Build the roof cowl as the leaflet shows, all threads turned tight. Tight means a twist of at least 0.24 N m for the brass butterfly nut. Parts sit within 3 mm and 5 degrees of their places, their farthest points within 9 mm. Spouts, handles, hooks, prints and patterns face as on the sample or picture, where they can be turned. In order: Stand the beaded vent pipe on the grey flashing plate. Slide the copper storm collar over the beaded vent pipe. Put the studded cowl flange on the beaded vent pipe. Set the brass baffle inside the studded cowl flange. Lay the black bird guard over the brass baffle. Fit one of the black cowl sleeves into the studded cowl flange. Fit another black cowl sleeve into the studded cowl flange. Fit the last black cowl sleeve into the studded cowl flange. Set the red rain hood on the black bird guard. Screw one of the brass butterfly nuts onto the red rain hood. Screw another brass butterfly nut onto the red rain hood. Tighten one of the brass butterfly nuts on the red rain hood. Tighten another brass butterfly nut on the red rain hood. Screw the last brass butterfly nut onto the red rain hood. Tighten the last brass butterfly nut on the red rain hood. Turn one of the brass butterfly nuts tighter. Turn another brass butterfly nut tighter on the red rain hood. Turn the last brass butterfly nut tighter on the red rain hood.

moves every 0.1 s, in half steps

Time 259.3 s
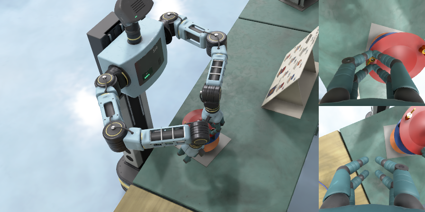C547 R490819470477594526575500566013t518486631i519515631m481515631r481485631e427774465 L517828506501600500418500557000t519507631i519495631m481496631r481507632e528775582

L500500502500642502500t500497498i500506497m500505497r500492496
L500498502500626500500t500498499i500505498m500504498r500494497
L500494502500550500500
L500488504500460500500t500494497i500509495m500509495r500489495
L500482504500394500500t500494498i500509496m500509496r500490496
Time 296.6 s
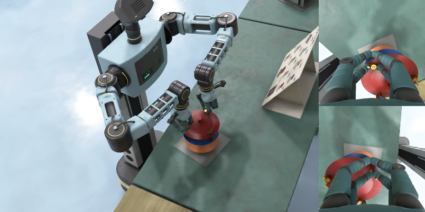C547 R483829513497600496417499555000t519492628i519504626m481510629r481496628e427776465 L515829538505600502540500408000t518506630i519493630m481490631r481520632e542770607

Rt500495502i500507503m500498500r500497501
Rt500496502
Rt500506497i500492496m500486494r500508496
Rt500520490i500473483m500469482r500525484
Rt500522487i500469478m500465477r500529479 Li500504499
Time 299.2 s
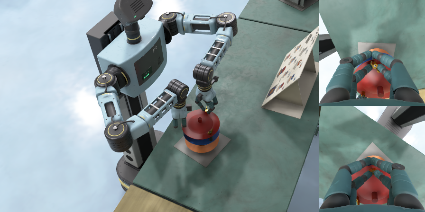C547 R481828517495600501497499600000t519493627i519503626m481513630r481494629e428776465 L513829539504600503577499436000t518506630i519493630m481494630r481521632e542770607

Rt500507497i500488493m500476489r500518490
Rt500501500i500497499m500485495r500510496
Rt500495502i500507503m500495499r500501500
Rt500495502r500500501
Rt500498501i500504501m500493498r500502499
Rt500513494i500483490m500475488r500520489
Rt500525485i500467475m500461474r500533475
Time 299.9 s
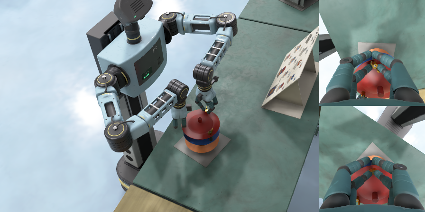C547 R481828517495600501498499600000t519492628i519505627m481513630r481493629e428776465 L513829539504600503577499436000t518506630i519493630m481494630r481521632e542770607

Rt500525483i500467472m500457468r500537469
R506510499498508500500t500517489i500475481m500463476r500531477
Rt500511494i500483489m500470484r500524485
Rt500505497i500492495m500478490r500516491
Rt500499501i500501501m500488496r500507497
Rt500494502i500508503m500495499r500499500
Rt500495502i500507503r500500501
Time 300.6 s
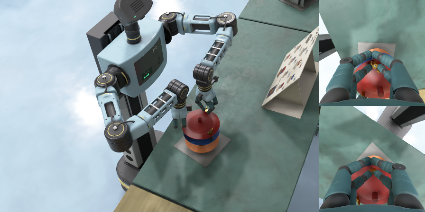C547 R481828517495600501498499600000t519490629i519505626m481513630r481493629e428776465 L513829539504600503577499436000t518506630i519493630m481494630r481521632e542770607

Rt500500501i500500501m500491498r500504499 Lt500497499i500504498
Rt500515493i500480489m500474487r500522488
Rt500527484i500465474m500460472r500535473
Rt500525483i500467471m500457467r500538468 Lt500498500i500504499
Rt500519488i500474479m500461474r500533475
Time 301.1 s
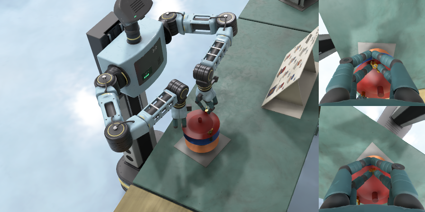C547 R481828517495600501497499600000t519493628i519502625m481513630r481494629e428776465 L513829539504600503577499436000t518506630i519493630m481494630r481521632e542770607

Rt500513492i500481487m500468482r500526483
Rt500507496i500490493m500476488r500518489 Lt500498499
Rt500501499i500498498m500485494r500510495
Rt500495502i500508503m500495499r500501500
Rr500500501
Rt500496502i500506503r500501500
Rt500512495i500485492m500477490r500518490
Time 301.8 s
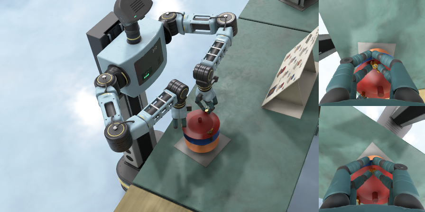C547 R481828517495600501498499600005t519488630i519509628m481513630r481493629e428776465 L513829539504600503577499436000t518506631i519493631m481494630r481521632e542770607

Rt500524485i500468476m500462475r500532476
Rt500527482i500464470m500457467r500538468
Rt500521486i500471477m500460471r500535472
Rt500515491i500479485m500466479r500528480 Li500503498
Rt500509496i500487492m500473487r500521488
Rt500502499i500495498m500482493r500513494
Rt500496502i500504502m500492498r500503499
Rt500494502i500508503m500495499r500500501
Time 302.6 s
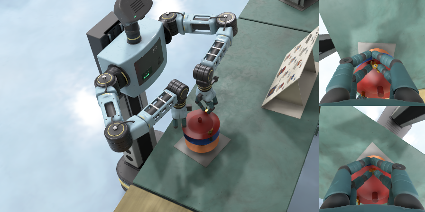C547 R481828517495600501498499600000t519491628i519504626m481513630r481493629e428776465 L513829539504600503577499436000t518506630i519493630m481494630r481521632e542770607

Rt500496502i500507503r500501500
Rt500505499i500494498m500485495r500510496
Rt500519490i500475484m500469483r500526483
Rt500528481i500463469m500457467r500538468
Rt500522485i500471476m500460471r500535472
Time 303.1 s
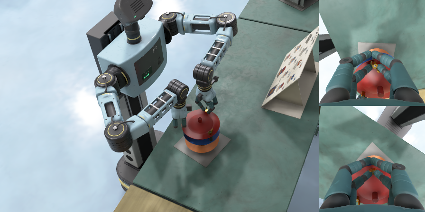C547 R481828517495600501498499600000t519494627i519503625m481513630r481494629e428776465 L513829539504600503577499436000t518506630i519493630m481494630r481521632e542770607

Rt500515491i500479485m500466479r500529480
Rt500509496i500487492m500473487r500521488
Rt500503499i500495498m500482493r500513494
Rt500496502i500504503m500492498r500503499
R504510496496504500500t500495502i500507503m500495499r500500501
R506510497496498500500r500501500 Li500504499
R507508495498488500500t500505498i500494497m500485495r500510495
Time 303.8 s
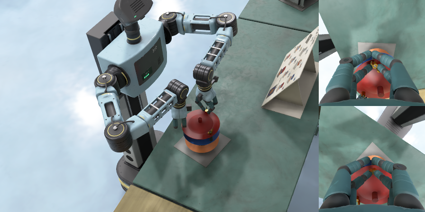C547 R481828517495600501496499600004t519488630i519508628m481513630r481493630e428776465 L513829539504600503577499436000t518506630i519493630m481494630r481521632e542770607

R505508494498478500500t500519490i500475484m500469483r500526483
R505508492498474500500t500528481i500463469m500457467r500537468
R503508492498474502500t500522485i500470475m500460470r500535472
R503502494496482502500t500517489i500476481m500464476r500529478
R500492496496490500500t500503497i500494495m500479490r500512492
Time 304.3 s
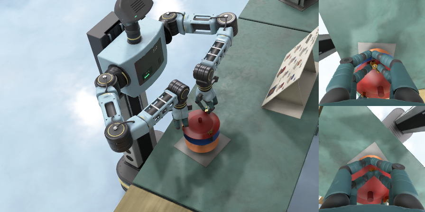C547 R482828516495600500478499597000t519493627i519502625m481511630r481497628e428776465 L513829539504600503577499436000t518506630i519493631m481494630r481520632e542770607

R500478498496496500500t500488503i500515504m500499500r500492502
R500462500498496500500t500483504i500522506m500506501r500486503
R498456504498490500500t500486504m500507501r500484504
R495462506500484500500t500494502i500511503m500507501
R497480508500478500500t500500501i500502501m500503501r500496501
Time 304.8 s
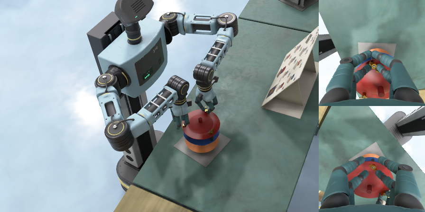C547 R482822515495600498471500596029t519477631i519522630m481517631r481483631e428773465 L513830539504600504577500436000t518506630i519493631m481492630r481518632e542770607

R497498508500474500500t500502500m500501500
R497510508500476500500t500503499i500498500
R497514508500482500500i500498500
R497512506500490500500t500502500i500498500
Ri500498500
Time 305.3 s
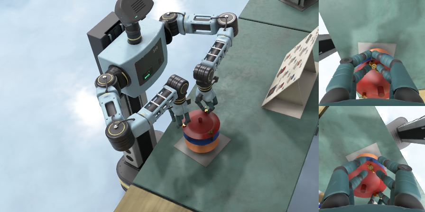C547 R482823516495600498457500590024t519480631i519520631m481518631r481482631e429774465 L513830539504600504577500436000t518506630i519493631m481492630r481518632e542770607

Rt500501500
Rt500501500
Ri500499500
Rt500501500
Rt500501500i500498501
R500498502 Li500503498
R500498500i500499500
R500500498498502500500
R500502498
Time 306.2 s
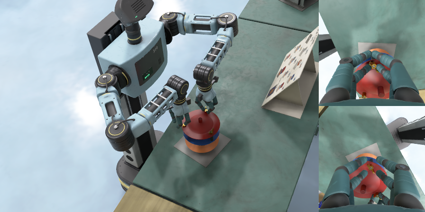C547 R482824516495600498457500590019t519482631i519517631m481518631r481482631e429774465 L513830539504600504577500436000t518506630i519493630m481492630r481518632e542770607

R500504498500502500500
R500508500500502500500
R498512502
R498518502
R498522502
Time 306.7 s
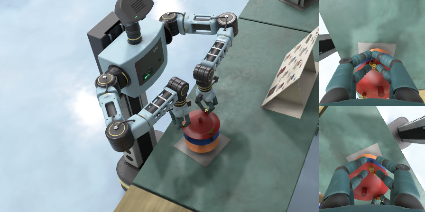C547 R482826516495600498458500591019t519482631i519517631m481518631r481482631e429775465 L513830539504600504577500436000t518506630i519493630m481492630r481518632e542770607

R500522502
R500518504
R500514504
hold
Rt500505500i500495500m500495500r500506500
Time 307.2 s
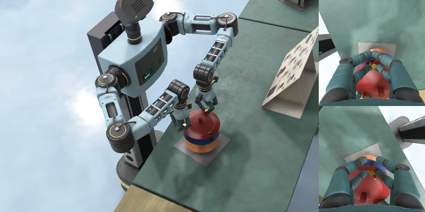C547 R482830516495600498458500591019t519482631i519517631m481518631r481482631e429777465 L513830539504600504577500436000t518506630i519493630m481492630r481518632e542770607

hold
Rt500505500m500495500r500506500
Rt500505500i500495500m500495500r500501500
Rt500505500i500495500m500500499
Rt500505500i500495500m500501500 Li500504499
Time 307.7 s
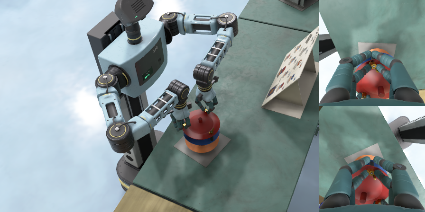C547 R482830516495600498458500591004t519490631i519510631m481513631r481485632e429777465 L513830539504600504577500436000t518506630i519493630m481492630r481518632e542770607

Rt500505500i500495500m500501500r500501499
Rt500504500i500495500
R498500504500506500500t500504497i500494497m500492497r500510496
R497498506500528500500t500514492i500479488m500477489r500525488
R497498510500552500500t500507496i500489494m500487495r500515495e504496500
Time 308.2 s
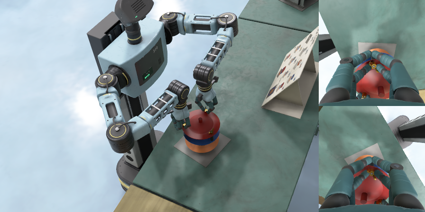C547 R482830516495600498462500593000t519495630i519506631m481512631r481487631e428777465 L513830539503600504577500436000t518506630i519493631m481492630r481518632e542770607

R497498514500568500500t500501499i500498498m500496498r500506498e502494498
R496498516500576500500i500499499m500496499
R498498516500578500500t500500499r500506498
R499500514500572500500
R501500510500556500500m500494498
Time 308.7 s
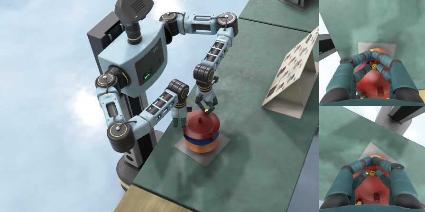C547 R481830518495600501514500599000t519493630i519507630m481516632r481486631e429776465 L513830539504600504577500436000t518506630i519493631m481493630r481519632e542770607

R499500506500530500500r500506498
R500500498500490500500t500498501i500501500m500494498r500503499
R499500488498452500500t500493501i500506500m500497498r500498499
R500498482498416500500t500490501i500510501m500499499r500496500
R502496480498392500500m500500499r500495500
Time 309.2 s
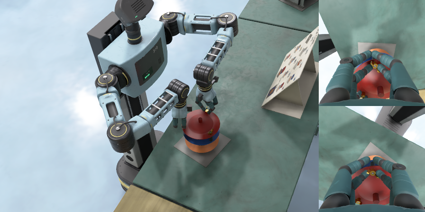C547 R482830518494600500499500600008t519487631i519512631m481517631r481486631e429777465 L513830539504600504577499436000t518506630i519493631m481495630r481520632e542770607

R504490482500374500500r500495500e496494498
R508484485500366500500r500498500e498488500
R511478487500362500500
R515476489498360500500
R517478492498358500500
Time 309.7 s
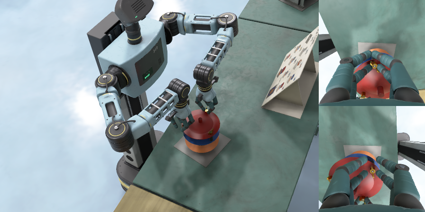C547 R484827514497600496417500555018t519483631i519517631m481517631r481482631e429775465 L513830539504600504577500436000t518506630i519493631m481494630r481520632e542770607

R519482496498358500500
R518486502498358500500
R519490506492358497500e510496503
R517492512483358492500e508490503
R515494516477358486500e498488500
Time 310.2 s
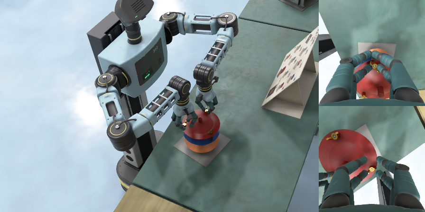C547 R488824513505600492411501455018t519483631i519517631m481517631r481483631e430774466 L513830539504600504577500436000t518506630i519493631m481494630r481520632e542770607

R508494519480360482500
R506496519486362482500
R502500518493370487500
R502504516497386494500
R501514512498418498500
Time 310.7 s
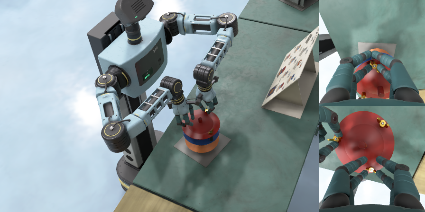C547 R490824517523597497488500401018t519483631i519517631m481517631r481483631e424775464 L513830539504600504577500436000t518506630i519493631m481494630r481519632e542770607

R499522508500452500500
R497526506500478500500
R498524504500498500500 Li500503498
R498516500500526500500 Lt500499499
R498510496500552500500t500505500i500494500m500495500r500505500
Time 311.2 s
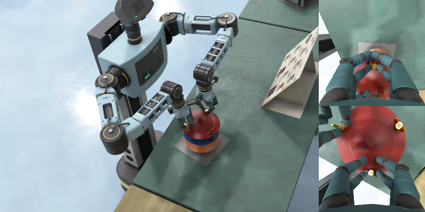C547 R490828518523597501505500400018t519483631i519517631m481517631r481482631e423777464 L513830539504600504577500436000t518506630i519493630m481494630r481519632e542770607

R499504494500570500500r500500501 Li500503499
R499502492500576500500t500505500i500494500m500501500r500499500e524494504
R499502492500578500500t500505500i500494500m500500499
R501502492500574502500t500505500i500494500
R502500496500552502500t500505500i500494500 Lt500498500
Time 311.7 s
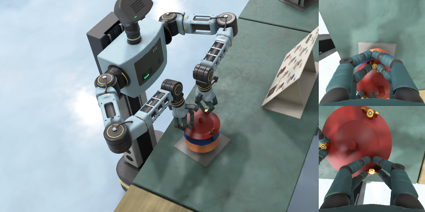C547 R489829516520598490454500411002t519491631i519509631m481521632r481483630e427777465 L513830539504600504577499436000t518506630i519493630m481494630r481520632e542770607

Rt500505500m500497499
Rt500504498i500493497m500491498r500505499
Rt500515492i500477487m500476490r500521491 Lt500498499i500504499
Rt500508496i500486493m500486496r500511497
Rt500502499i500495498m500499500r500501500
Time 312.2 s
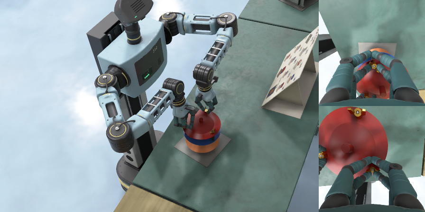C547 R489829515517598488444500417000t519494630i519505631m481510629r481494627e429777465 L513830539504600504577500436000t518506630i519493631m481493630r481519632e542770607

hold
R504498500500496498500t500502499
R504498502498490498500
R504498502498482498500
R504498504498472498500i500495498
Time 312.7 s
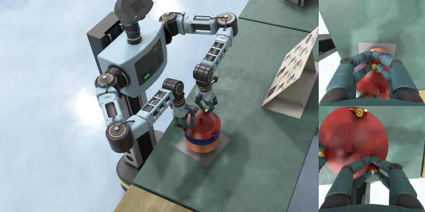C547 R489829515519598488448500414000t519493631i519506631m481512630r481492628e428777465 L513830539504600504577500436000t518506630i519493631m481493630r481519632e542770607

R504498504498468498500
R503498506498470498500t500502499i500496498
R504490504500476498500t500500499i500498498r500497502
R504478504500486498500t500495500i500505499m500501500r500495502
R504462502500498498500t500490500i500511500m500503501r500494502
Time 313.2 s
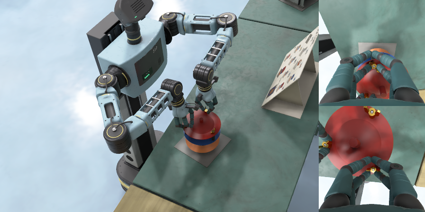C547 R490828516521597492465500406000t519491630i519506631m481514630r481488630e426777465 L513830539504600504577500436000t518506630i519493631m481493630r481519632e542770607

R502446502500510500500t500490500i500512500m500504500r500494501 L500500502500500500500
R500444502500528502500m500504501
R496450502502548504500
R492468501504568504500
R492484501504582504500m500501500e527480509
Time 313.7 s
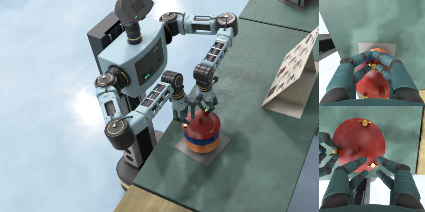C547 R489818516518598488443500418020t519481630i519518631m481518631r481483631e429772466 L513830539503600504577500436000t518506630i519493631m481492630r481518632e542770607

R490498501504592504500t500501500i500499500m500500499
R492504501506596505500m500499499
R490506499506598505500m500499500
R490508499508598503500
R490508499508598501500
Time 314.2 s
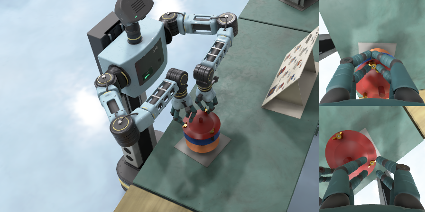C547 R487819515504599485404500474019t519482630i519517631m481517631r481483631e434771467 L513830539503600504577500436000t518506630i519493631m481492631r481518632e542770607

R490506499506598501500
R490506499506598499500
R488506499506598499500
R488508499508598497500 Li500503498
R488506499506598497500e481504492
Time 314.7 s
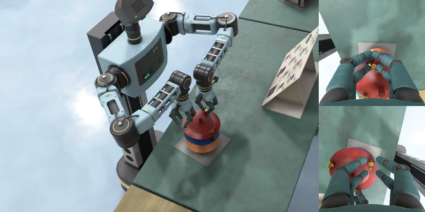C547 R485820515496599491410500545019t519482630i519517631m481517631r481483631e433772467 L513830539503600504577500436000t518506630i519493631m481492630r481518632e542770607

R490508499507594495500e479498494
R490510499505586494500e479500494 Le498492498
R492514499502570496500
R494514499502550498500
R496512502502532498500
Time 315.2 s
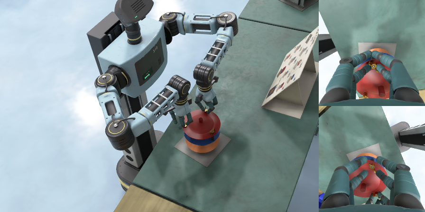C547 R483823514495600497450500587019t519482630i519517631m481517631r481483631e429773465 L513830539503600504577500436000t518506630i519493630m481492630r481518632e542769607

hold
hold
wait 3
R498498504
R498502504
R495506506500502500500
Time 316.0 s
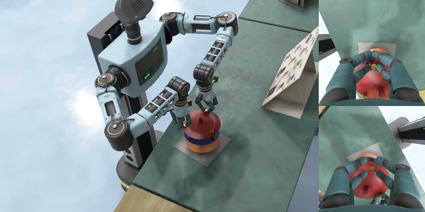C547 R483824514495600498456500590019t519482630i519517631m481517631r481483631e428773465 L513830539503600504577500436000t518506630i519493630m481492630r481518632e542769607

R496512504
R498518504
R498522504
R500524504
R500520502
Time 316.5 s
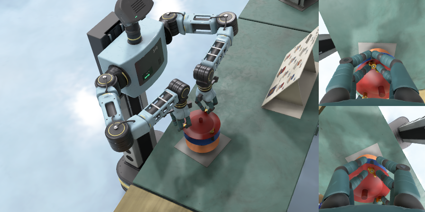C547 R482828515495600498457500590019t519482630i519517631m481517631r481483631e428775465 L513830539503600504577500436000t518506630i519493630m481492630r481518632e542769607

R500514502
hold
Rt500503500i500496500m500495500r500504500
hold
Rt500504500i500496500m500495500r500504500
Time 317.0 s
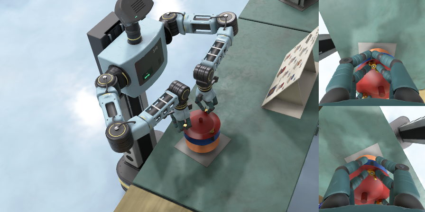C547 R483830515495600498457500590014t519485630i519515631m481514631r481485631e428776465 L513830539503600504577500436000t518506630i519493630m481492630r481518632e542769607

Rt500504501i500496500m500499500r500505500
Ri500496500m500500499r500499500
Rt500504501i500496501r500499500
Rt500505500i500496501
Rt500506500i500495500
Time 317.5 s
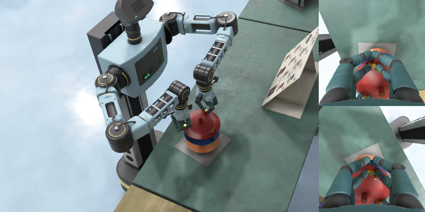C547 R483830515495600498457500590003t519490632i519509631m481515631r481485631e428776465 L513830539503600504577500436000t518506630i519493630m481492630r481518632e542769607

Rt500502499i500498499r500502499
Rt500507496i500488494m500488496r500514495
R498498502498504500500t500517489i500474483m500472485r500529484
R497498506498526500500t500520487i500470478m500468480r500533480
R497498510500550500500t500513493i500479487m500477488r500523488
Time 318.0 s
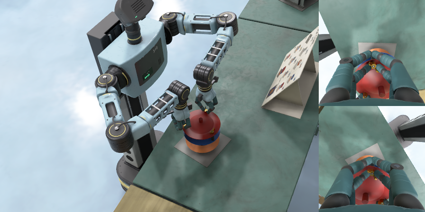C547 R482830515495600498464500593000t519495629i519505630m481512630r481488630e428776465 L513830539503600504577500436000t518506630i519493630m481492630r481518632e542769607

R497498514500568500500t500506497i500488494m500486494r500514494
R499500514500576500500t500499501i500499499m500496499r500504499
R501500514500578500500t500498500i500501499m500497499r500503499
R501500514500574500500
R499500512500562498500i500499499
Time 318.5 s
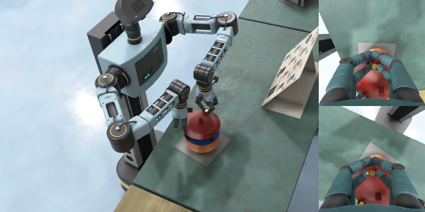C547 R482830518495600501516500599000t519492630i519507629m481517632r481487631e429777465 L513830539504600504577500436000t518506630i519493630m481494630r481520632e542769607

R499500508500542498500t500505498i500492496m500486495r500512495
R500500498500502500500t500501499i500496498m500488496r500507497
R501500488500458500500t500494501i500506501m500494498r500499500e498496498
R502498482498418500500t500488502i500513502m500499499r500495501e498492500
R502496480498392500500r500493501
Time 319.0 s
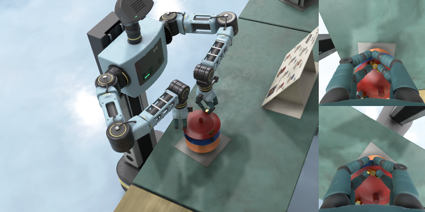C547 R482830517495600500495500600012t519485631i519513630m481517631r481487631e429776465 L513830539504600504577500436000t518506630i519493630m481495630r481520632e542769607

R504490480498376500500r500493501
R506484482498366500500t500498500i500503501r500497501
R510480485500362500500r500499500
R513478489500360500500
R517478492498358500500t500501500i500499500r500501500
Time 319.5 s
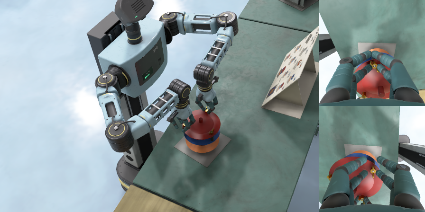C547 R485826513497600496414500550021t519482631i519519631m481517631r481482631e428775465 L513830539504600504577500436000t518506630i519493630m481494630r481520632e542769607

R519480496498358500500e508490503
R518484500498358500500e508490503
R520490504496360500500e510492503
R517494510486360495500
R515494516479358488500
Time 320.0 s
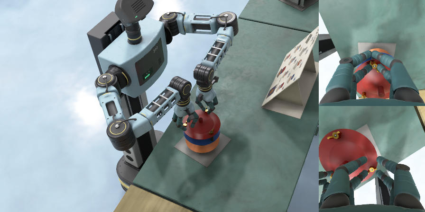C547 R489824513505600492413501450019t519482631i519518631m481517631r481483631e430774466 L513830539504600504577500436000t518506630i519493630m481494630r481520632e542769607

R510494519478358482500
R506494521482360480500
R502498518491368485500 Li500504499
R500502516497384492500
R501512512498416496500
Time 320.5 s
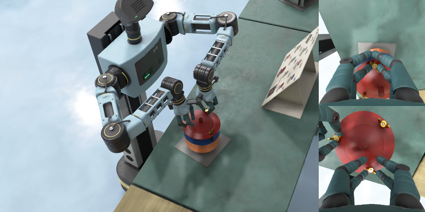C547 R491824516523597498491500400019t519482631i519518631m481517631r481483631e425775464 L513830539504600504577500436000t518506630i519493630m481494630r481520632e542769607

R499522508500448498500e482508498
R497528506500476500500
R498526502500496500500
R498518498500524500500
R499510494500550500500t500505500i500494500m500496500
